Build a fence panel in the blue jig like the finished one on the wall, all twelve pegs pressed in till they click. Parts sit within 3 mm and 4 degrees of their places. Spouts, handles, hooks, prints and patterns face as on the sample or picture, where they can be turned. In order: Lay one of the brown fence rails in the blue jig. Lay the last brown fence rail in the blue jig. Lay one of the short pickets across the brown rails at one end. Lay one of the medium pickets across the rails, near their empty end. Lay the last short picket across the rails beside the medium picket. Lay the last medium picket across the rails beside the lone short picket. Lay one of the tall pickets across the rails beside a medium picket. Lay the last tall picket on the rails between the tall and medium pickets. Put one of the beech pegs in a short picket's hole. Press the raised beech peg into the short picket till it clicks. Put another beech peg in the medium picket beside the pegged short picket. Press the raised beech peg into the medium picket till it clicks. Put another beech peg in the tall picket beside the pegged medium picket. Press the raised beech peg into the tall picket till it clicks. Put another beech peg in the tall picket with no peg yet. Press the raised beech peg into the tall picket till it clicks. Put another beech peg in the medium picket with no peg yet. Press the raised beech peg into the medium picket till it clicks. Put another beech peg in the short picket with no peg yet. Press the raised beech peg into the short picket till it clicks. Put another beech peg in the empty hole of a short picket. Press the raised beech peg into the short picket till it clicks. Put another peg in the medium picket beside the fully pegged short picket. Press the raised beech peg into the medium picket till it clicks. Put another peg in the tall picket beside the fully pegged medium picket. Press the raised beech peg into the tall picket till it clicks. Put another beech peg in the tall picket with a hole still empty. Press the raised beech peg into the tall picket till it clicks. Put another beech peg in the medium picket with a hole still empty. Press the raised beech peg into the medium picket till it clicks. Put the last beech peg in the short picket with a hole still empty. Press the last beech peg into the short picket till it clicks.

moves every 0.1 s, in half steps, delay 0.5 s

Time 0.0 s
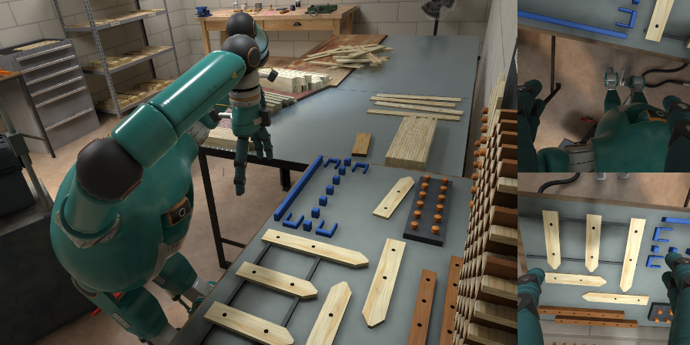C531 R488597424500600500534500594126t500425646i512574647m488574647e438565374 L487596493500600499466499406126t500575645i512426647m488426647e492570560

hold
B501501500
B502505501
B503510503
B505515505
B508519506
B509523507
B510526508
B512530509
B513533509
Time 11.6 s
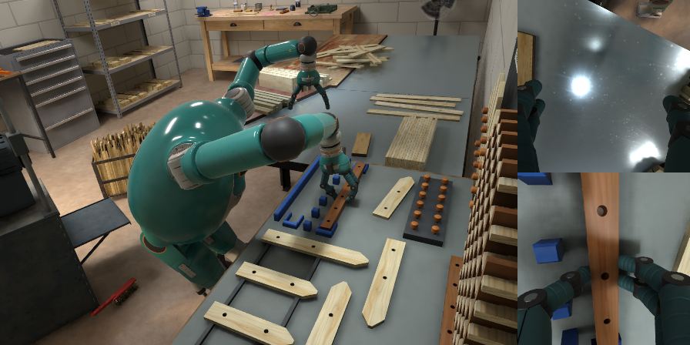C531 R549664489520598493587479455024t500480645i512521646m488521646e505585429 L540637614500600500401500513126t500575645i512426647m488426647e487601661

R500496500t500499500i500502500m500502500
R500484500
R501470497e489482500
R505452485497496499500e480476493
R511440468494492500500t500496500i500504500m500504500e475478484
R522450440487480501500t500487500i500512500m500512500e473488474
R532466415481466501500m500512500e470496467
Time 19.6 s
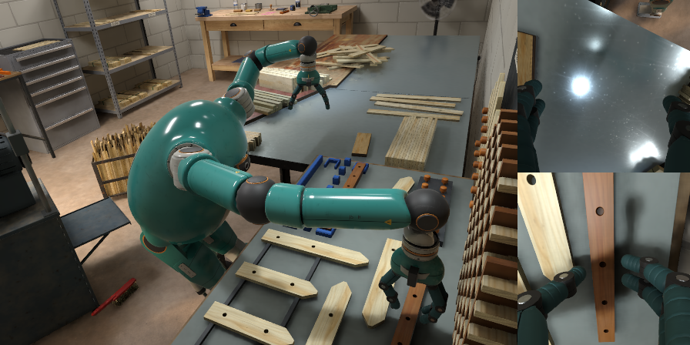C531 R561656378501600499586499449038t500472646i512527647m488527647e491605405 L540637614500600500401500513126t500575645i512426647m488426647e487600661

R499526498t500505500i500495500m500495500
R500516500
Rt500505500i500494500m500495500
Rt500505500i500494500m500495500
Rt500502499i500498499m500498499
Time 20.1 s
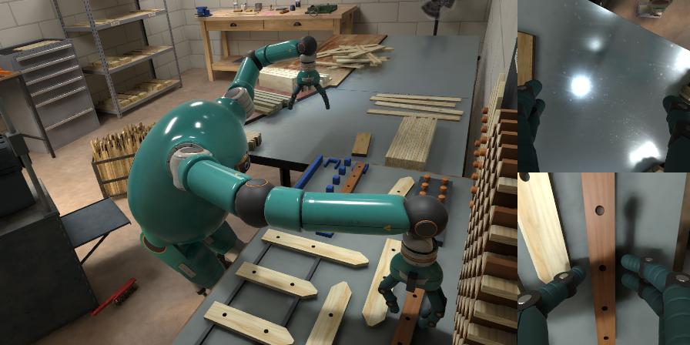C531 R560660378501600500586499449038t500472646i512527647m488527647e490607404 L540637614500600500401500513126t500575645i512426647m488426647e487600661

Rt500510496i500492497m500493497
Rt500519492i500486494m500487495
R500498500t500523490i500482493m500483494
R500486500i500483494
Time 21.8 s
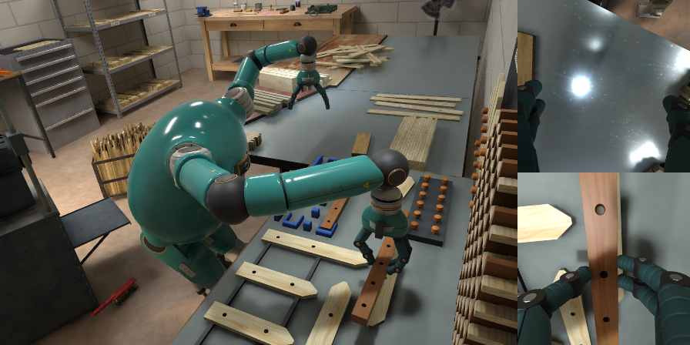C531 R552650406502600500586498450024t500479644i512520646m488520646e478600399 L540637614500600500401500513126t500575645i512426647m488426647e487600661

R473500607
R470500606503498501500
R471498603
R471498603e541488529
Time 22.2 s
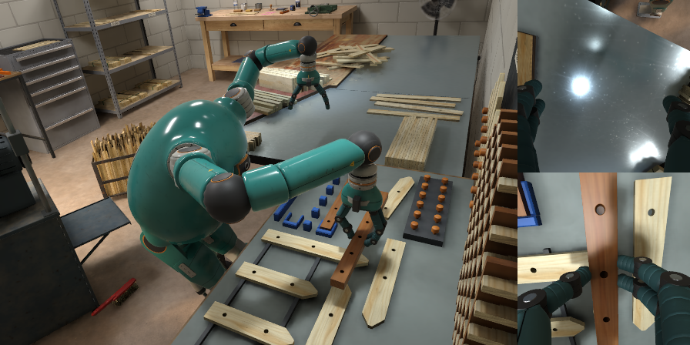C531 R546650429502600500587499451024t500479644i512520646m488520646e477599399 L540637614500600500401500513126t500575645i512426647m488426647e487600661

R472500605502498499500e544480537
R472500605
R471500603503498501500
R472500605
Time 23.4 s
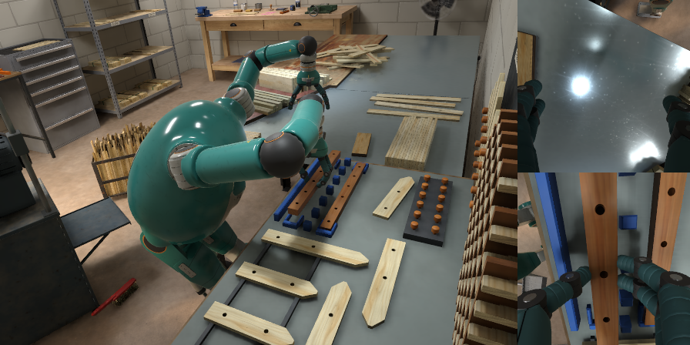C531 R528652496502600501588499453024t500479644i512520646m488520646e504591423 L540637614500600500401500513126t500575645i512426647m488426647e487600661

hold
hold
R500512500e501500502
R498526501502502499500e502506499
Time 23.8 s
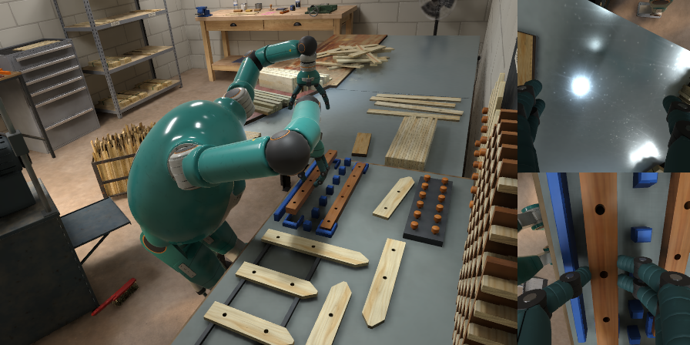C531 R527654500502600501589499454024t500479644i512520646m488520646e507592426 L540637614500600500401500513126t500575645i512426647m488426647e487600661

R498532501e504512499
R500530500
R500526500
R500520500
R498512501
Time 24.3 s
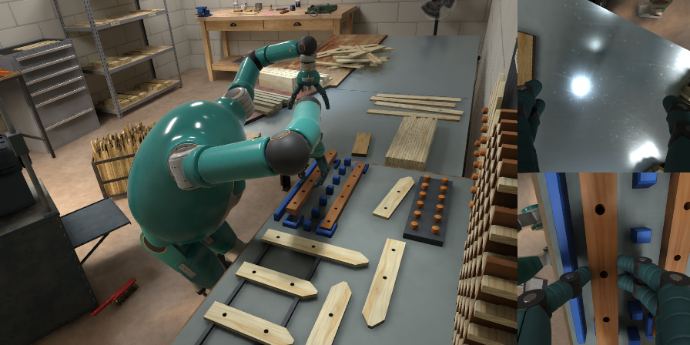C531 R527655500502600501589499454024t500479644i512520646m488520646e507592426 L540637614500600500401500513126t500575645i512426647m488426647e487600661

hold
Ri500481493
hold
Rt500516494i500486495m500488496
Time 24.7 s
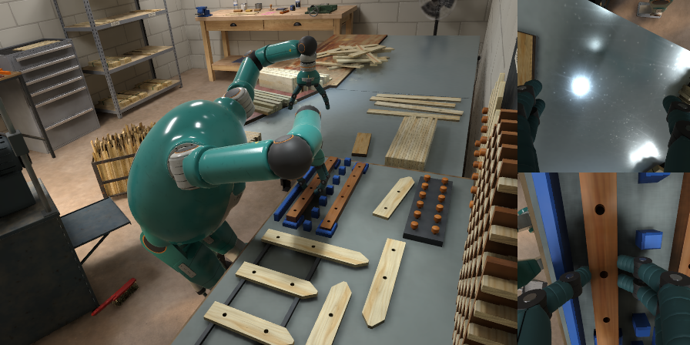C531 R527662500502600502588499453024t500479644i512520646m488520646e508595426 L540637614500600500401500513126t500575645i512426647m488426647e487600661

R500498500t500506498i500495498m500496499
Rt500499500i500501500m500501500
R500496500t500498500i500502500m500502500
R500494500
R500484500
R499472496
R492468473500498500500i500501500
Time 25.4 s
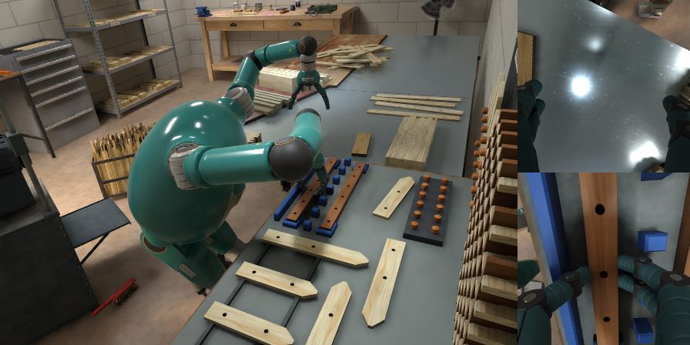C531 R527663500502600502588499453025t500479645i512521646m488521646e509596426 L540637614500600500401500513126t500575645i512426647m488426647e487600661

R484472446498494501500t500495500i500505500m500504500
R474482422498482501500t500488501i500512500m500512501
R468490407500472500500t500488501
R466496406500466500500e416508427
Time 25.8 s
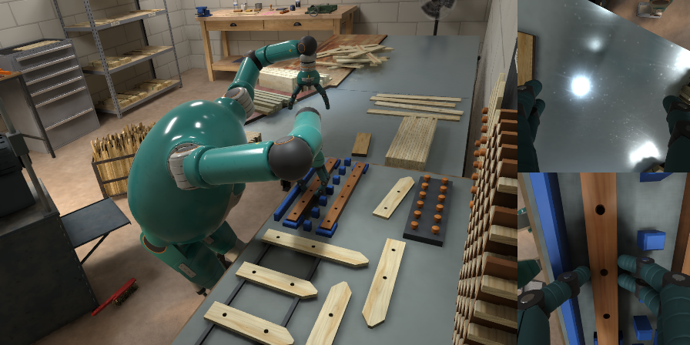C531 R527661500502600502588499453029t500477645i512523647m488523646e508595426 L540637614500600500401500513126t500575645i512426647m488426647e487600661

R467498408498462501500e409504432
R469500409498460501500
R469500409498460501500
R469500409498462501500
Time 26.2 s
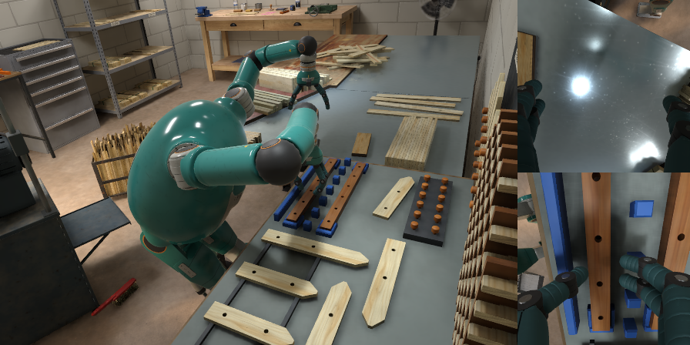C531 R524656489502600502591499459037t500472645i512527647m488527646e500593417 L540637614500600500401500513126t500575645i512426647m488426647e487600661

R470500411498462501500
R470500411498462501500
R469500409498460501500
R469500409498460501500
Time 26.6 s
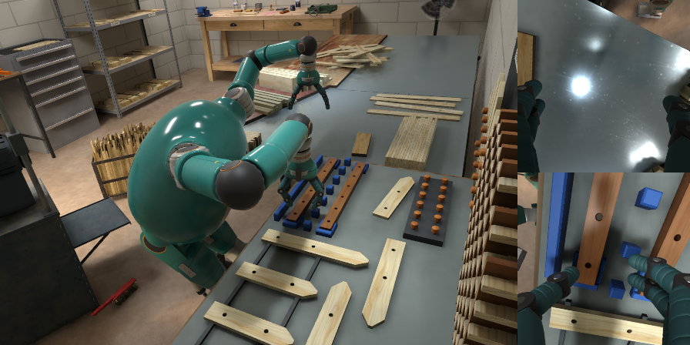C531 R516655469502600502599498485053t500464646i512535647m488534647e480595402 L540637614500600500401500513126t500575645i512426647m488426647e487600661

R469498409498462501500
R467498410498462501500
R467500410497460499500
R469500409497460499500e427508511
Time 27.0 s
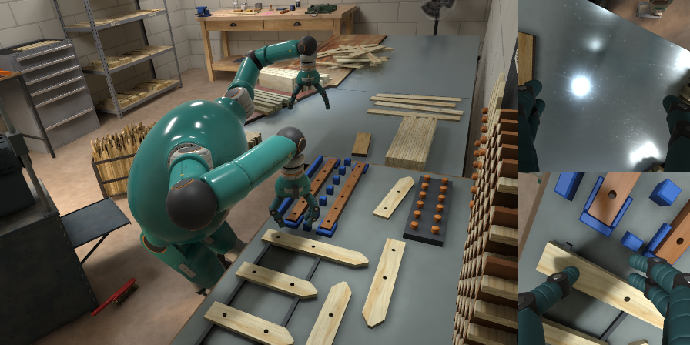C531 R509655449501600502599499514053t500464646i512535647m488534647e457597394 L540637614500600500401500513126t500575645i512426647m488426647e487600661

R469500409500460500500e438512511
R470500411500460500500
R469500409497460499500
R469500409497462499500
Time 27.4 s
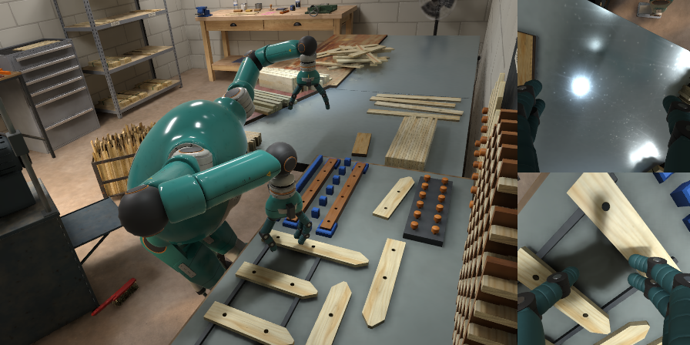C531 R502655429500600502591499542053t500464646i512535647m488534647e436598393 L540637614500600500401500513126t500575645i512426647m488426647e487600661

R469500409498462501500
R467502408498466501500e473508508
R468502407497472499500
R475506430497482499500
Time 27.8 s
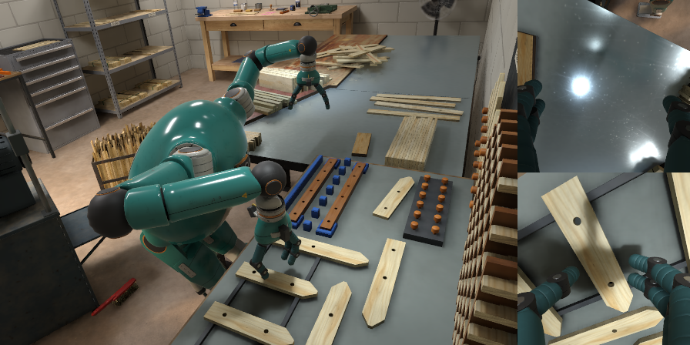C531 R495655409501600502575498567053t500464646i512535647m488534647e421599396 L540637614500600500401500513126t500575645i512426647m488426647e487600661

R483508455498492501500
R494504479
hold
R500500500
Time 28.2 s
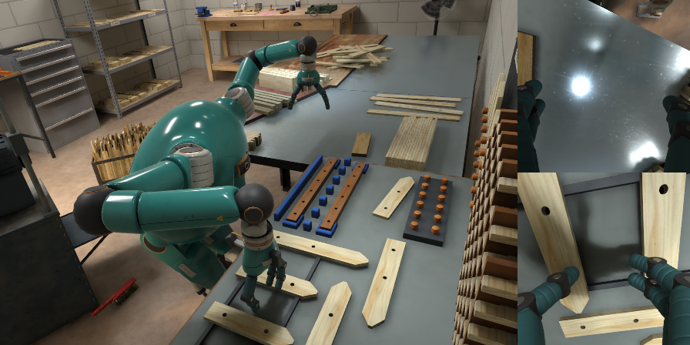C531 R488655389501600502554498584053t500464646i512535647m488534647e414600399 L540637614500600500401500513126t500575645i512426647m488426647e487600661

hold
R500504500
R501518502
R500530504500498500500
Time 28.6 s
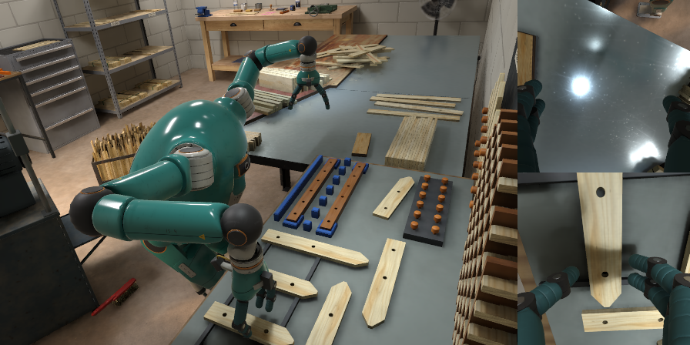C531 R484656378501600501547499588053t500464646i512535647m488534647e412600399 L540637614500600500401500513126t500575645i512426647m488426647e487600661

R500532504
R499528503t500504500i500496500m500496500
R501518502t500505500i500495500m500495500
R500508500t500505500i500495500m500495500
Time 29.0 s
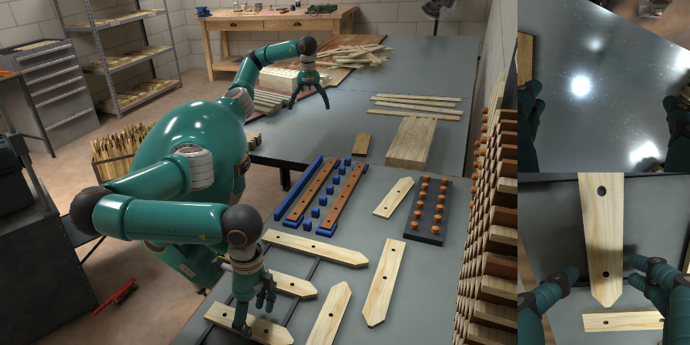C531 R485657378501600501547499588053t500464646i512535647m488534647e412600399 L540637614500600500401500513126t500575645i512426647m488426647e487600661

R500502500t500505500i500495500m500495500
Rt500503499i500498499m500497499
Rt500506498i500496499m500495499
Rt500510497i500493498m500493498
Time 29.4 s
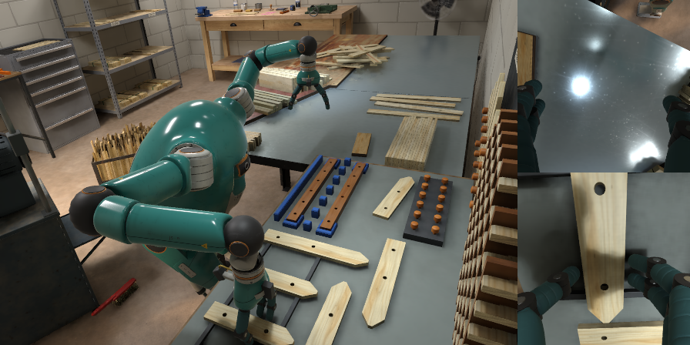C531 R484663379501600501546499589050t500466646i512533647m488533647e412600400 L540637614500600500401500513126t500575645i512426647m488426647e487600661

R500498500i500493499
R500484500t500510498i500492499m500492498
R502470506
R516462530e507506495
R530460557
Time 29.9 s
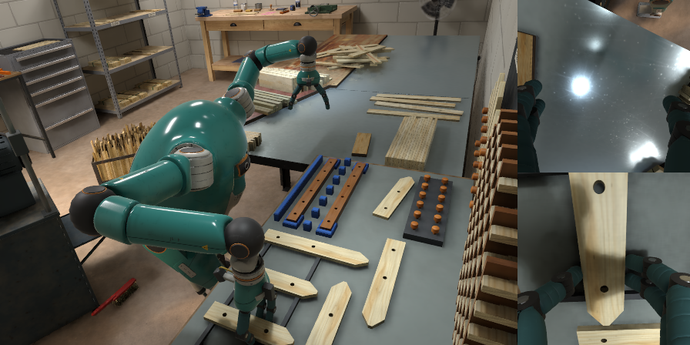C531 R485664379501600501546499589043t500469645i512530646m488529647e412600400 L540637614500600500401500513126t500575645i512426647m488426647e487600661

R543470578501500502500
R548484591
R551494594
R552498596
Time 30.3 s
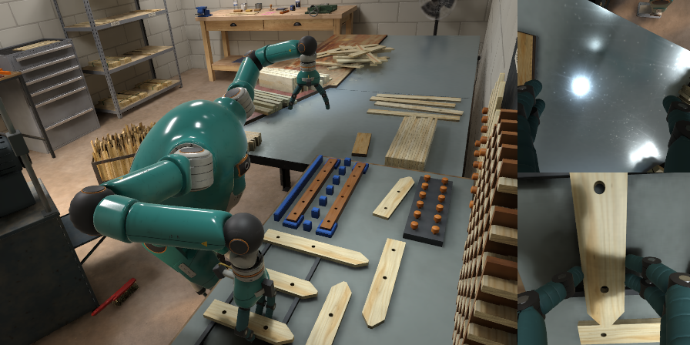C531 R485661379501600501546499589041t500470645i512529646m488529646e412600400 L540637614500600500401500513126t500575645i512426647m488426647e487600661

R552500596503500501500
R553500598
R553500593503500501500
R554500595
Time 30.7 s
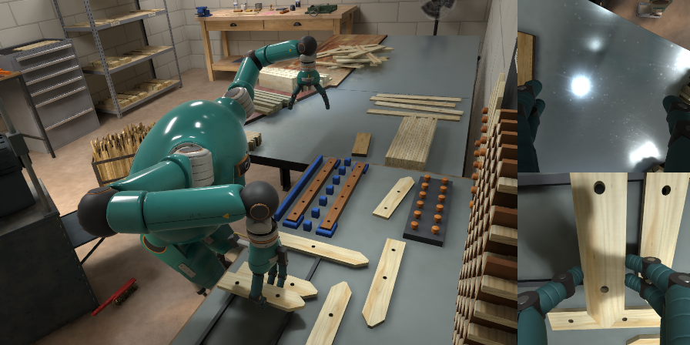C531 R493654395500600500546500589041t500470645i512529647m488529646e418600397 L540637614500600500401500513126t500575645i512426647m488426647e487600661

R552500596503502501500
R552500596e602492510
R551500594e603492518
R552498596500500500500e606494525
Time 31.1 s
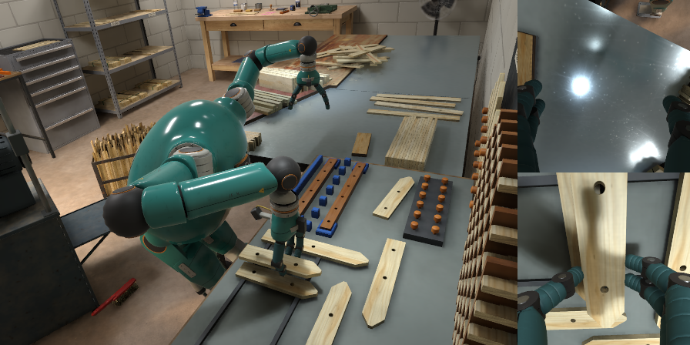C531 R504654416499600501546500589041t500470645i512529647m488529646e433598394 L540637614500600500401500513126t500575645i512426647m488426647e487600661

R551502594501500502500e605494533
R548504586
R536508565
R520508541
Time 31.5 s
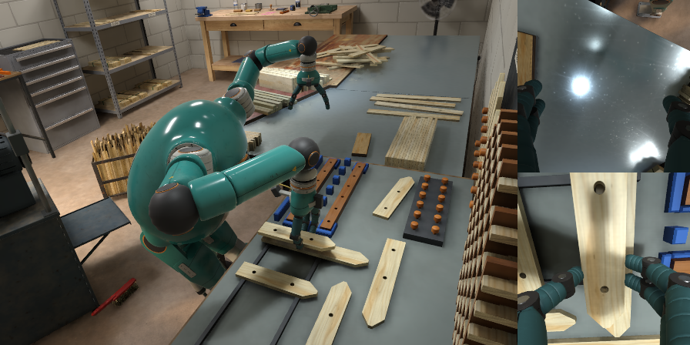C531 R516654437498600502547499588041t500470645i512529647m488529646e455598393 L540637614500600500401500513126t500575645i512426647m488426647e487600661

R510504520502500499500
hold
hold
hold
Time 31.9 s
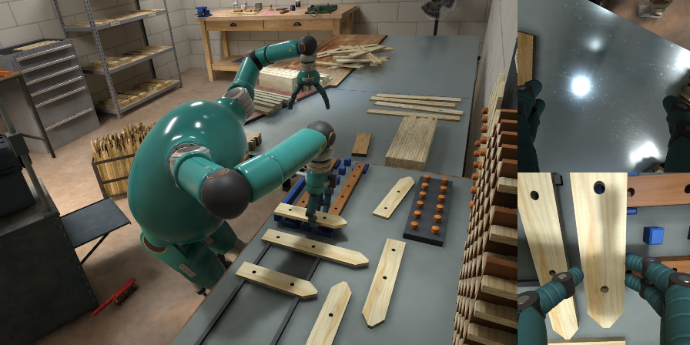C531 R527654457497600501547500588041t500470645i512529647m488529646e478596400 L540637614500600500401500513126t500575645i512426647m488426647e487600661

hold
hold
R499500498
hold
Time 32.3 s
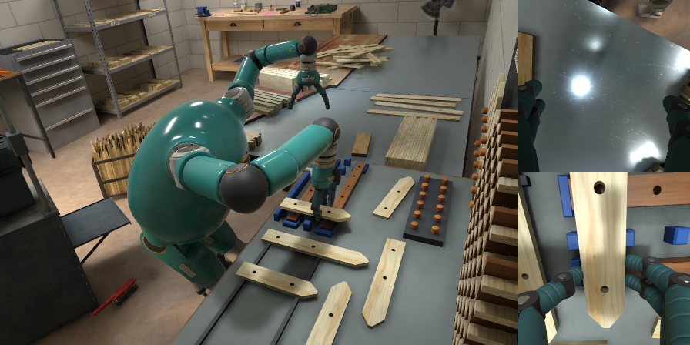C531 R530655463497600502547499588041t500470645i512529647m488529646e484597403 L540637614500600500401500513126t500575645i512426647m488426647e487600661

R499500498
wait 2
R500510500
R498520501
R498522501
R500518500
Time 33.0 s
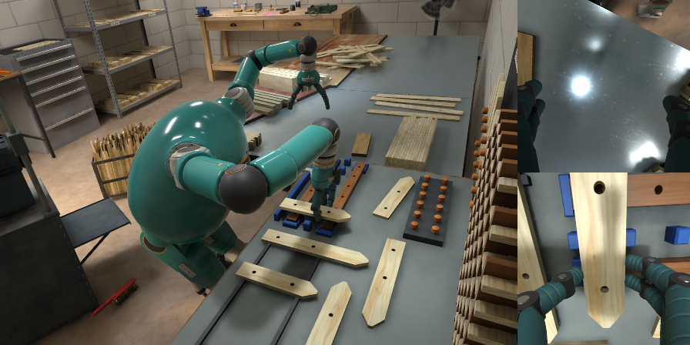C531 R530655462497600502547499589041t500470645i512529647m488529646e484597403 L540637614500600500401500513126t500575645i512426647m488426647e487600661

R500510500
hold
hold
Rt500505499i500496499m500497500
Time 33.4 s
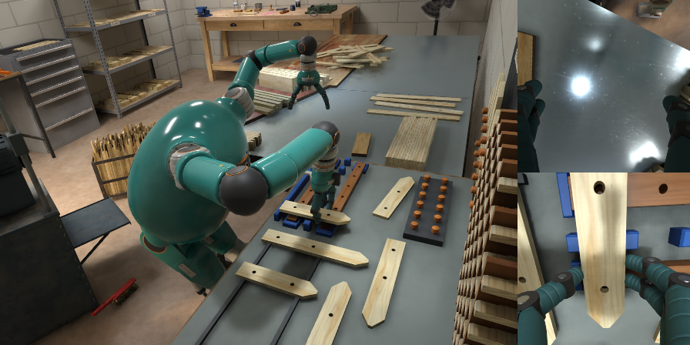C531 R530658462497600502546499589041t500470645i512529647m488529646e484598403 L540637614500600500401500513126t500575645i512426647m488426647e487600661

R500498500t500501500i500500501m500499500
Rt500499500i500502500m500502500
R500496500t500498500i500503500m500502500
R500486500m500502500
R501474497
R499472481500496500500t500499500
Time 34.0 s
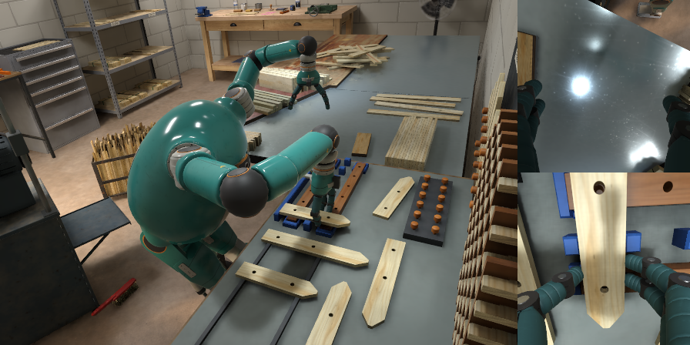C531 R530660462498600502547499589042t500470645i512529647m488529646e484599403 L540637614500600500401500513126t500575645i512426647m488426647e487600661

R495476459500490500500t500496500i500503500m500503500
R491484433500474500500m500503500
R490492412500456500500m500503500
R490496403499444498500
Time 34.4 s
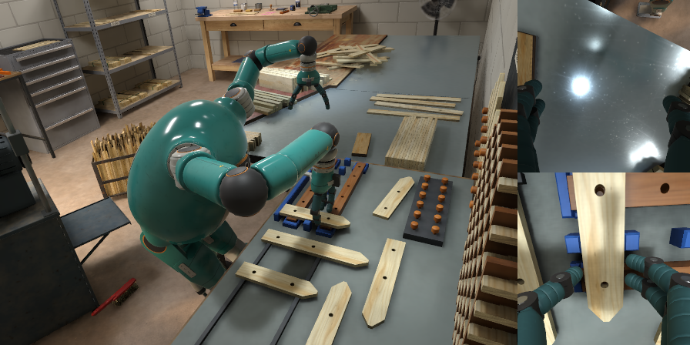C531 R530658462497600502546499589046t500468645i512532647m488531646e484598403 L540637614500600500401500513126t500575645i512426647m488426647e487600661

R490498403499440498500e434500478
R490500401499438498500
R490500401499438498500
R490500403497440499500
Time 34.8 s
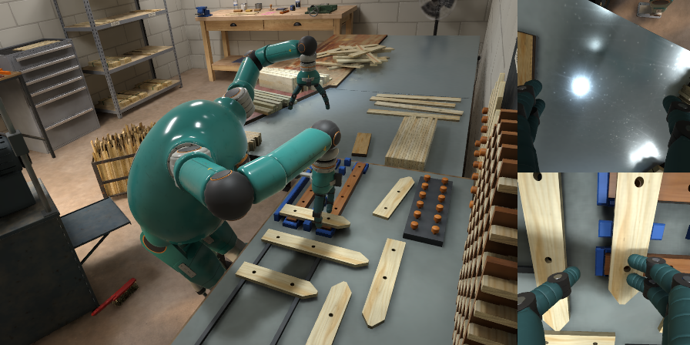C531 R528653451497600502533499594052t500465645i512534647m488534646e477598400 L540637614500600500401500513126t500575645i512426647m488426647e487600661

R490500403499438498500
R490500403499438498500
R490500403499438498500
R490502403500438500500
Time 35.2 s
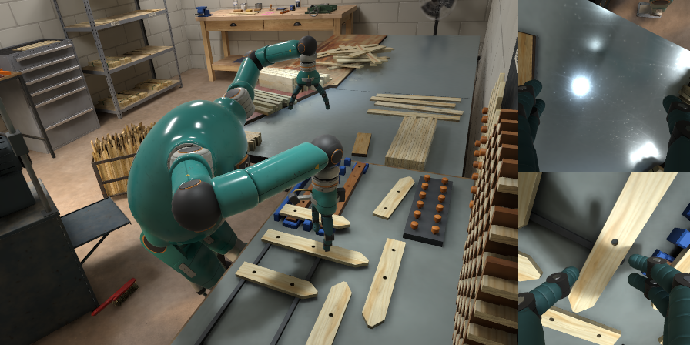C531 R526653430498600501489499599053t500464645i512535647m488535646e463598394 L540637614500600500401500513126t500575645i512426647m488426647e487600661

R489504404500440500500
R488512408499446498500
R491518416499452498500
R493522438500470500500
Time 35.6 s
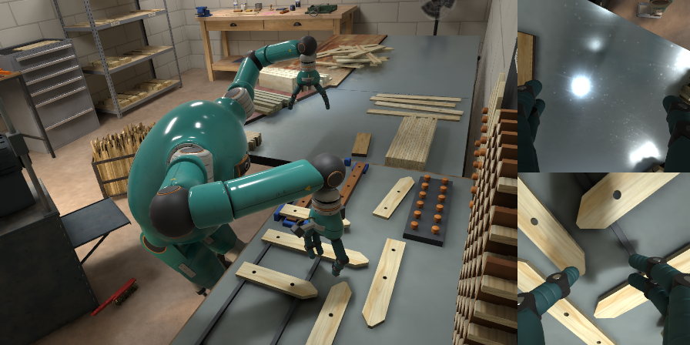C531 R524653408499600500446499584053t500464645i512535647m488535646e452600393 L540637614500600500401500513126t500575645i512426647m488426647e487600661

R496522467498488501500
R500514489497496499500
R499506498
hold
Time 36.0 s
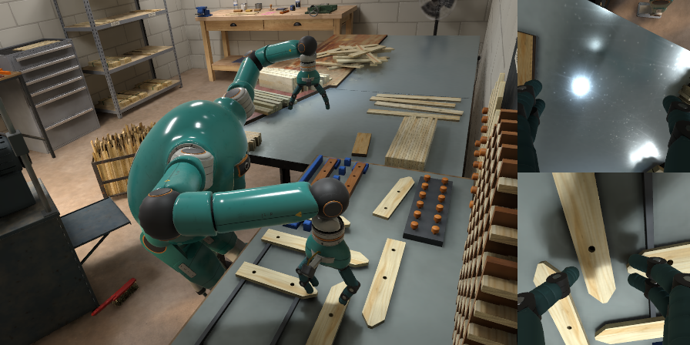C531 R522655388500600501416499555053t500464645i512535647m488535646e448600392 L540637614500600500401500513126t500575645i512426647m488426647e487600661

R500500500
R500502500
R499516498
R499530496501500502500
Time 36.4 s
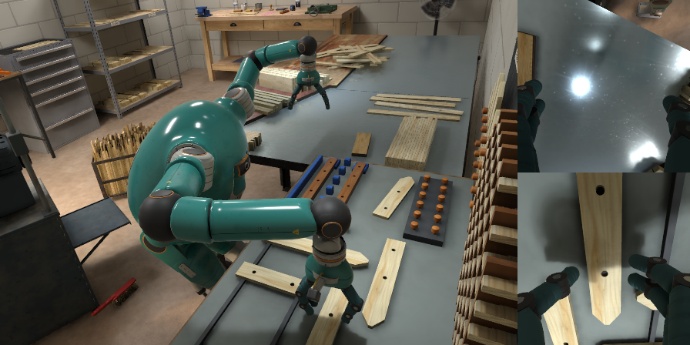C531 R521658381500600500411500546053t500464645i512535647m488535646e447601392 L540637614500600500401500513126t500575645i512426647m488426647e487600661

R499532498
R500528500t500504500i500496500m500496500
R500518500t500505500i500495500m500495500
Rt500505500i500495500
Rt500505500i500495500m500495500
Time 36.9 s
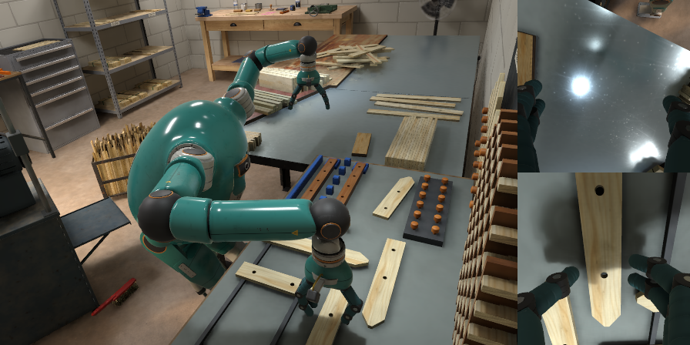C531 R521660381500600500411500546053t500464645i512535647m488535646e447601392 L540637614500600500401500513126t500575645i512426647m488426647e487600661

Rt500505500i500495500
Rt500501500i500499500m500499500
Rt500504499i500497499m500497499
Rt500508498i500495499m500494499
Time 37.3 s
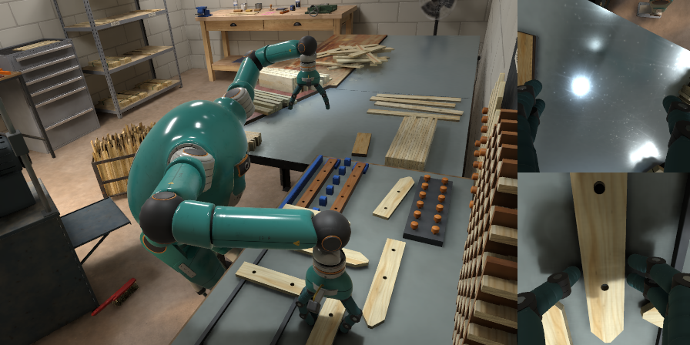C531 R521665381499600500411499546050t500466645i512534647m488532647e447602392 L540637614500600500401500513126t500575645i512426647m488426647e487600661

Rt500510498i500493499m500493499
R498504501i500495499m500493499
R498490501t500510498i500494499m500491498
R500474504
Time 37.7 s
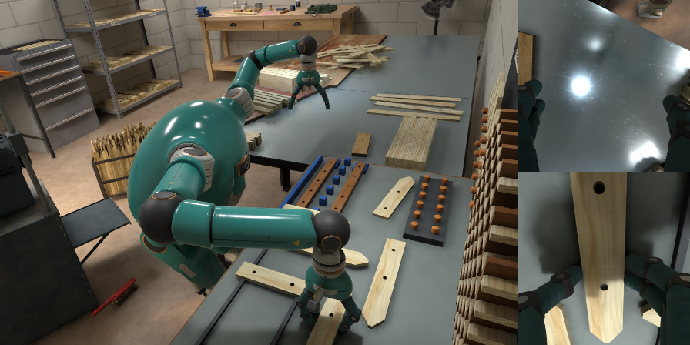C531 R521665381500600500411500546044t500469645i512530646m488529646e447602392 L540637614500600500401500513126t500575645i512426647m488426647e487600661

R507452525500504500500
R516442552500510500500
R525456581500520500500
R529476598500530500500e529492504
R530490604500536500500e536492505
R531494608500538500500e543492507
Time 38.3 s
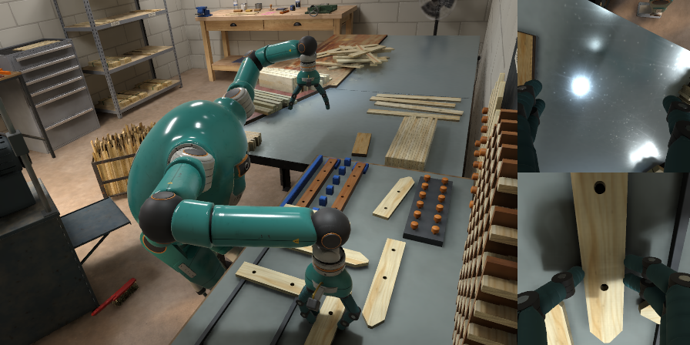C531 R521663381499600501411499546041t500470645i512529646m488529646e447601392 L540637614500600500401500513126t500575645i512426647m488426647e487600661

R530500606502538499500e552500508
R531500608502540499500e557502510
R530502606501540502500e566500515
R530500606501538502500e571494522
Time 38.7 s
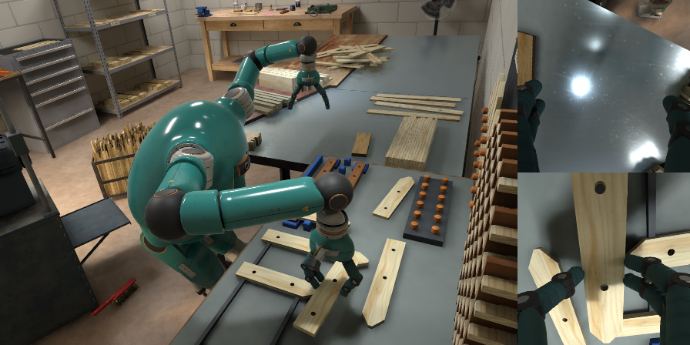C531 R525654397499600500419499559041t500470645i512529646m488529646e451600392 L540637614500600500401500513126t500575645i512426647m488426647e487600661

R530498606500538500500
R530498604502540499500
R530500604502540499500
R530500604500538500500e576490546
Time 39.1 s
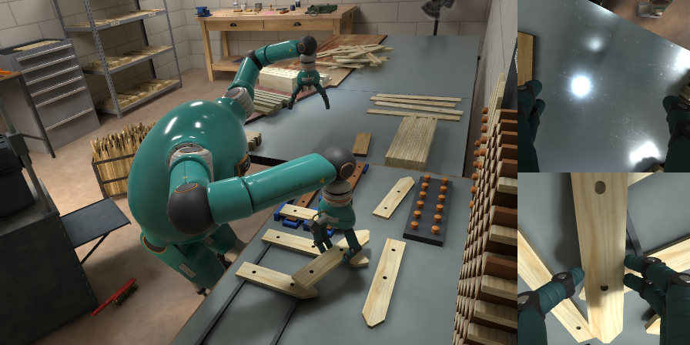C531 R532653420500600500439500579041t500470645i512529646m488529646e462600394 L540637614500600500401500513126t500575645i512426647m488426647e487600661

R530500606500538500500e576490552
R530500606500540500500e574488559
R531500604502540499500
R530500606502538499500
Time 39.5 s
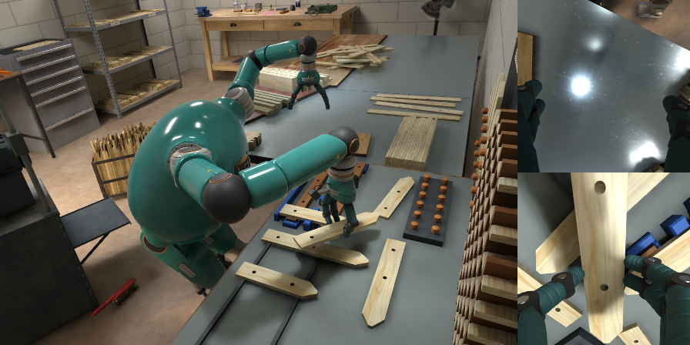C531 R539653444499600500465499594041t500470645i512529646m488529646e478599400 L540637614500600500401500513126t500575645i512426647m488426647e487600661

R530500606500538500500
R532498606500538500500e557490581
R530498606502540499500e551486588
R530498604502538499500
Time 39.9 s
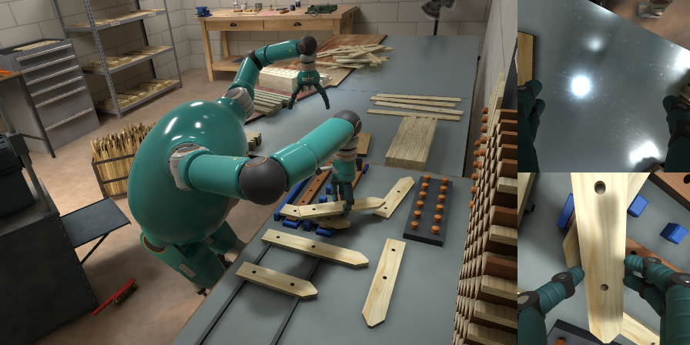C531 R545653467499600500493500600041t500470645i512529646m488529646e495597411 L540637614500600500401500513126t500575645i512426647m488426647e487600661

R529502603500530500500
R527504597500522500500
R520506574501514497500
R514506548501506497500
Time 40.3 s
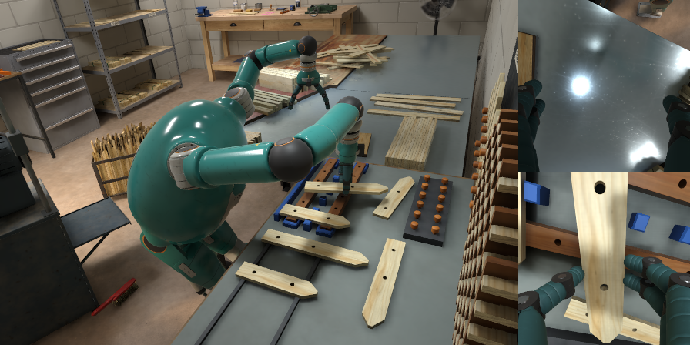C531 R552653490499600500522500598041t500470645i512529646m488529646e510595428 L540637614500600500401500513126t500575645i512426647m488426647e487600661

R508504521
hold
hold
hold
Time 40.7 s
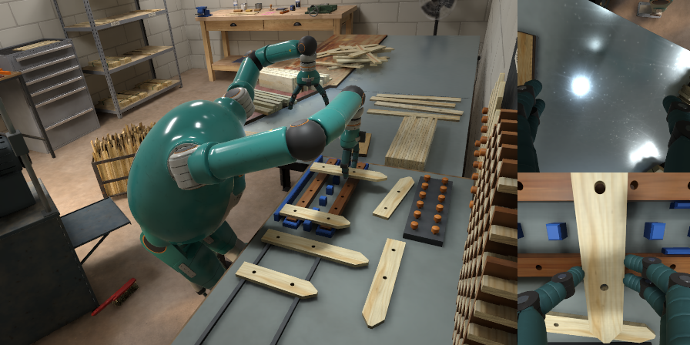C531 R558653512499600501544500590041t500470645i512529646m488529646e519595449 L540637614500600500401500513126t500575645i512426647m488426647e487600661

R497514499e499498498
R497526497499498498500
R497526497
R497522499
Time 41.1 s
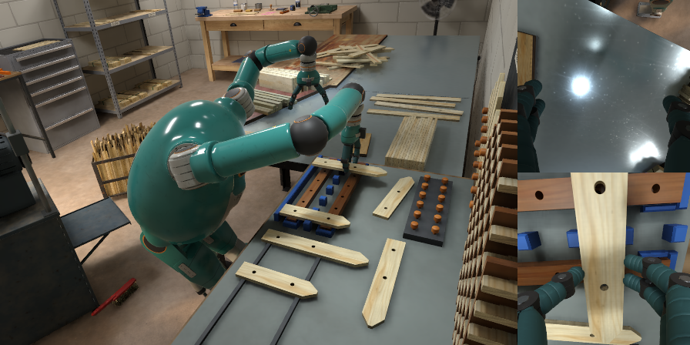C531 R560654519500600501547499588041t500470645i512529646m488529646e521596455 L540637614500600500401500513126t500575645i512426647m488426647e487600661

R500512500
R500506500
hold
hold
